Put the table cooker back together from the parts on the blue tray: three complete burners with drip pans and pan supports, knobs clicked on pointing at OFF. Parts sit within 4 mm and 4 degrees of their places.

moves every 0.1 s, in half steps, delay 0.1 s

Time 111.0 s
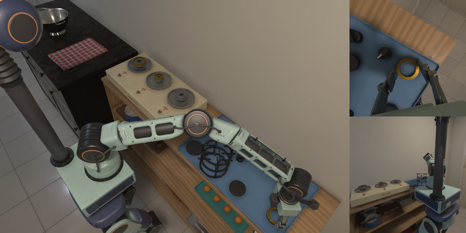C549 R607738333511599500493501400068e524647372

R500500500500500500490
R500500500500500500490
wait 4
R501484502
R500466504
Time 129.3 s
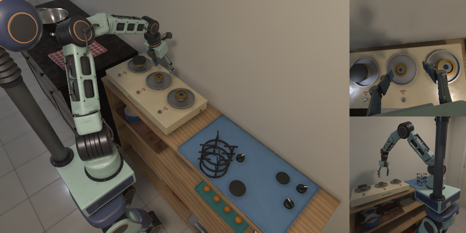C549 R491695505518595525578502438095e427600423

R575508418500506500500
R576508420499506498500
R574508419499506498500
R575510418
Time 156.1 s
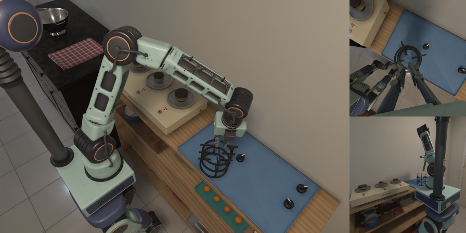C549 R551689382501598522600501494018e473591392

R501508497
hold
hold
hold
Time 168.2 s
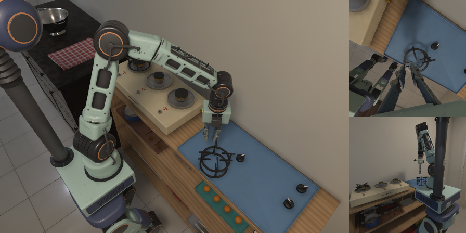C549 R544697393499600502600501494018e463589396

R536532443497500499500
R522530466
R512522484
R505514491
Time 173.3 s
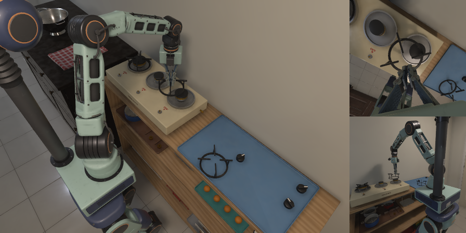C549 R497690476498600499600502493004e440595416

R453506591
R451506592
R455506586
R459506575
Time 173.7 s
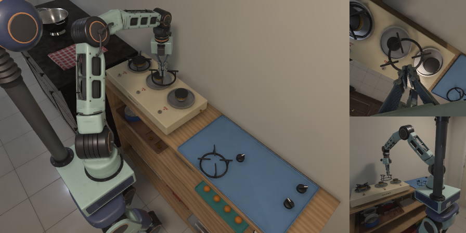C549 R487691494498600499600502493004e438601424

R472504554
R479502538
R487502521
R494502511501500502500
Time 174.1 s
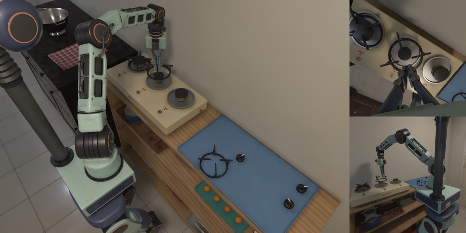C549 R481692505498600500600502493004e437607431

hold
hold
hold
hold
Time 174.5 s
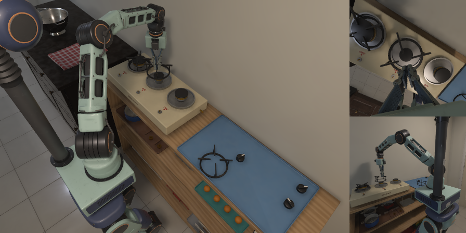C549 R481692506498600500600502493004e437608432

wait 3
R499518498502500499500
R499536498504498498500e488504503
R499542498
R500540500
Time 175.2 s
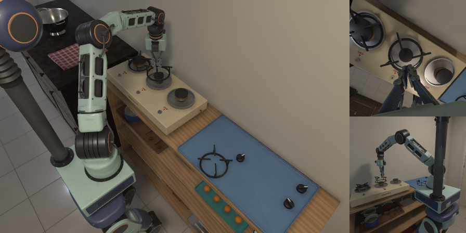C549 R481697505498600501600502494004e436609433

R500540500
R500538500
R499530498
R499520498
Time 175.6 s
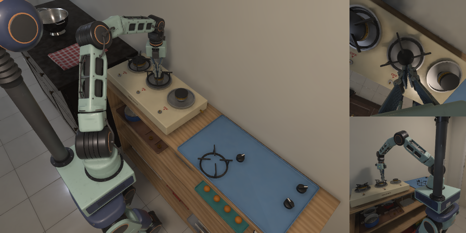C549 R481705505498600501600502494004e436610434

R500510500
hold
hold
R502502499500500500510
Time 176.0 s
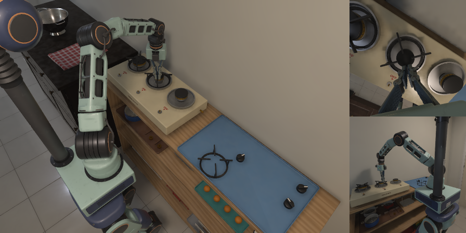C549 R481708505498600501600502494004e436611435

R502502499500500500509
hold
hold
R500488500
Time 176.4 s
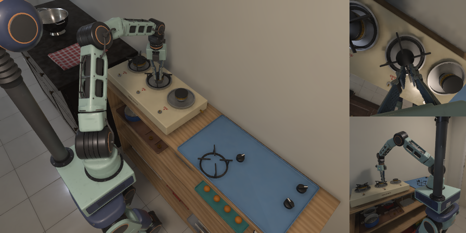C549 R481708505498600501600502494015e436611435

R500468500
R505456491
R513454479
R523458459
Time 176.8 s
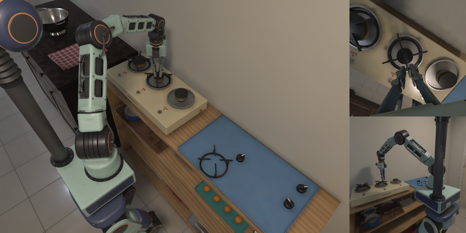C549 R482701504498600501600502494015e436609433

R535464436e502462460
R542472418
R545480410
R549488408
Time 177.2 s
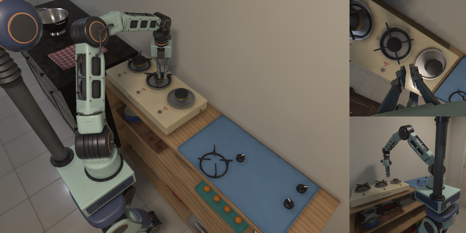C549 R491694487498600502600502494015e438598421

R550492406
R549496404e511474456
R548498406
R548502406497500499500
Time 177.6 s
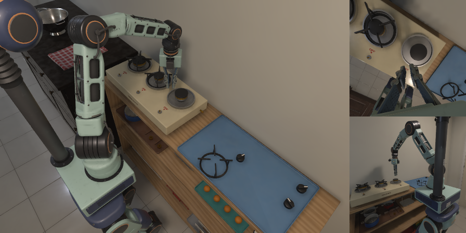C549 R501693469498600502600502494015e441593413

R551506407
R549510408
R549512408
R549516408e519494483
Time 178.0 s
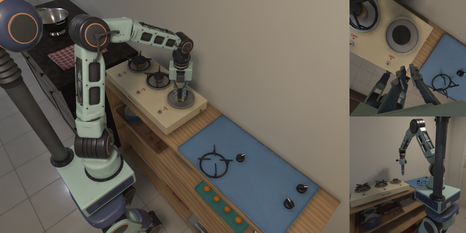C549 R513695446499600501600501494015e446588403

R550520410e520498491
R551522412
R550524410
R550526410
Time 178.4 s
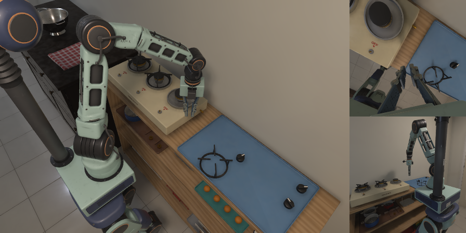C549 R525700426499600501600501494015e452588400

R550530415
R551532412497500499503e542514510
R550534415e547518512
R549534417e553520505
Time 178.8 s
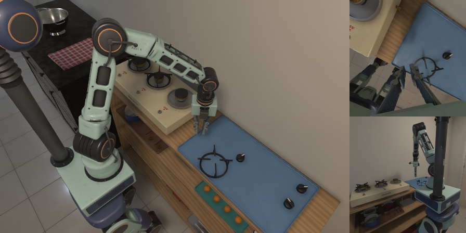C549 R536707407499600501600501494018e462591402

R550536415e557522501
R549536417e560524497
R544534426e557524495
R534530439
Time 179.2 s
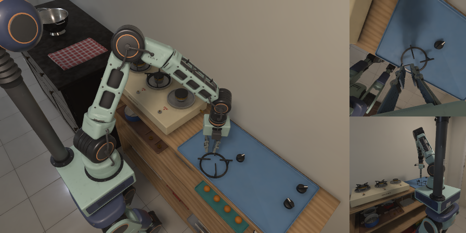C549 R547715389499600501600501494018e475596401

R525522458
R515516476
R510510487
R504504494
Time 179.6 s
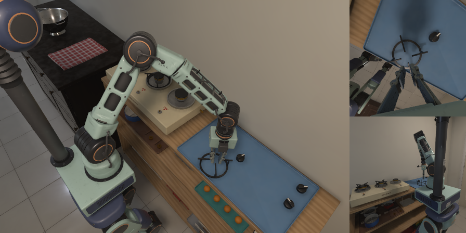C549 R551719382500600501600500494018e481599400

hold
R500500500
hold
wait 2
R500518500
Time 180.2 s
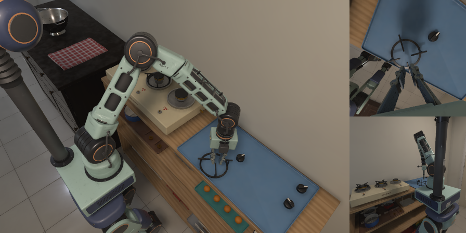C549 R551719382500600500600500494018e481599400

R500536500
R502538499
R500528500
R500520500
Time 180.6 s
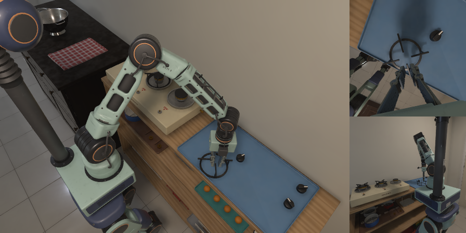C549 R551725382500600500600500494018e484601401

R500514500
hold
hold
R500500500
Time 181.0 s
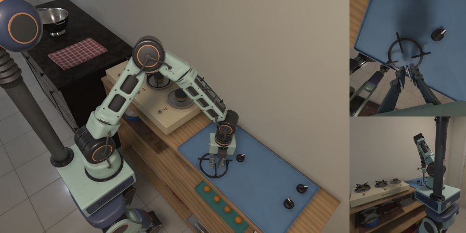C549 R551728382500600500600500494018e486603401

R500500500500500500482
hold
hold
hold
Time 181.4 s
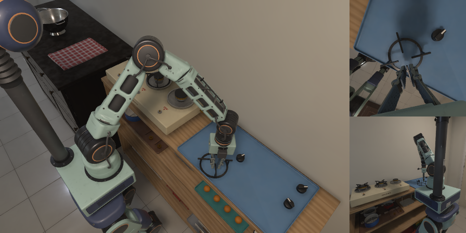C549 R551728382500600500600500494005e486603401

hold
hold
hold
hold
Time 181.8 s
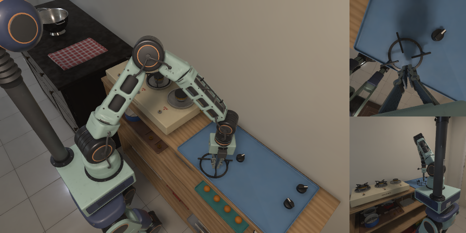C549 R551728382500600500600500494004e486603401

R501484502
R498468505e480488504
R491450519
R484438538
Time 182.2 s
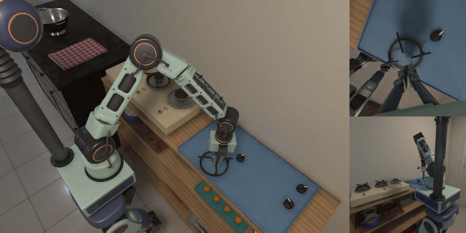C549 R551722384500600500600500494004e482600401

R476432559
R469434573
R464440582
R462444587
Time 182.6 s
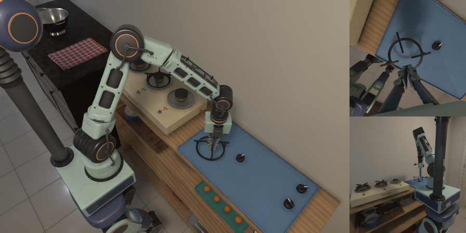C549 R545709396500600500600500494004e471595401

R463450589e449486507
R462452591
R461456594
R462460591
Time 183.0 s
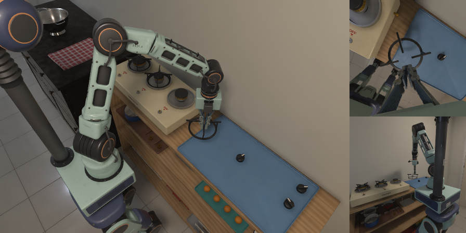C549 R535697419500600500600500494004e457590402

R463464593501500502500
R459466595
R460470597e477504523
R461474598e478510529
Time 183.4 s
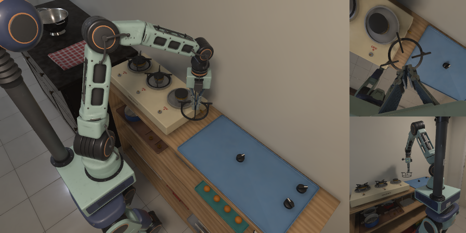C549 R527690437499600499600501494004e453590404

R459482601e482514534
R459490599
R462502591
R468514580
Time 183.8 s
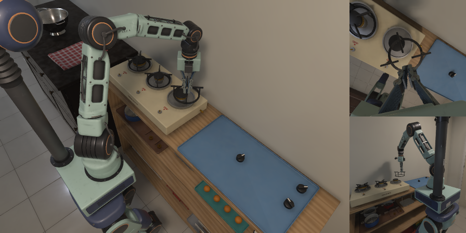C549 R518687458499600499600501494004e448593411

R476520559
R483522536
R492518517503502501500
R498512505
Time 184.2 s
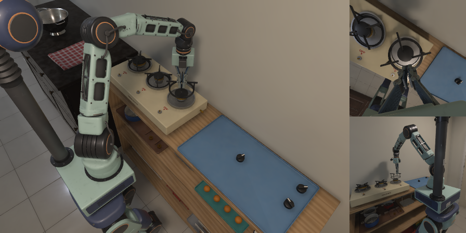C549 R513691470498600499600502494004e447597418

R502504499500500500500
hold
hold
R500500500
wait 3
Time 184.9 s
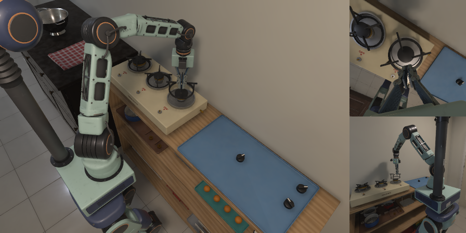C549 R513692470498600499600502494004e448597419

R499516498502500499500
R499534498504500498500
R497544499
R498542501e498512516
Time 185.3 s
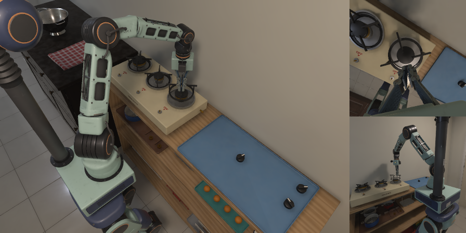C549 R513697470499600501600501494004e448598419

R500538500
R500536500
R501530497
R501520497
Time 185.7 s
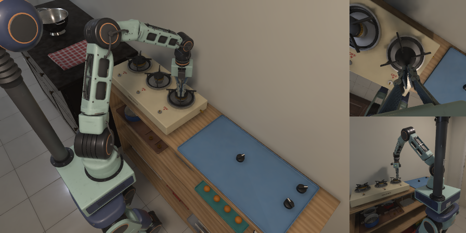C549 R513706470499600501600501494004e448600422

R500510500
hold
hold
R498502501502500499510
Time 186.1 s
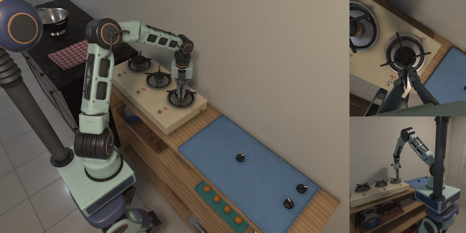C549 R513708470499600501600501494004e449601423

R498502501502500499509
hold
R500500500
R500488500
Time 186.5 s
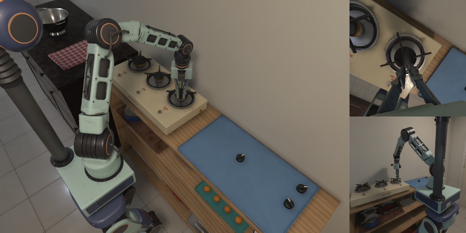C549 R512708470499600501600501494015e448601423

R502470499
R508456494500502500500
R520454485500506500500
R535460469500514500500
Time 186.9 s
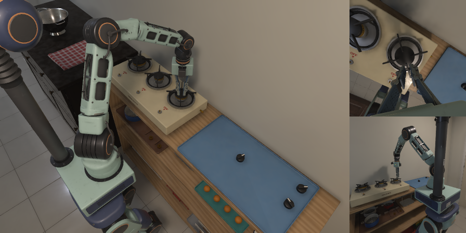C549 R514701469499600501600501492015e448599421

R551466453498520501500e516496491
R562478438498522501500e524500494
R565492430500526500500e529500492
R567502424500528500500e532502494
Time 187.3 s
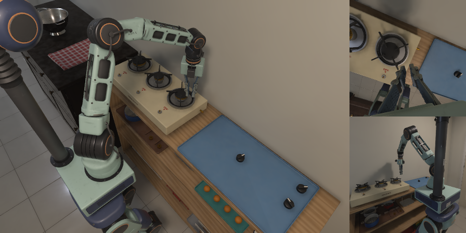C549 R525695458499600501597501478015e452598418

R566514422500530500500e537508499
R565524425500530500500e541514504
R564530428500530500500
R565532430497532499500
